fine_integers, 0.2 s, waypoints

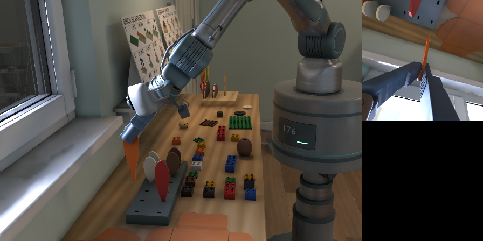R 801 -62 239, 40 -50 -77, 78 62 0, 5. Base. Camera 1299 702 569, -63 -71 -31, -74 67 -4
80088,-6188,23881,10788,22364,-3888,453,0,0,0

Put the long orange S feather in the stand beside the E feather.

80116,-6146,26039,10811,22363,-3921,0,-2,-2,0
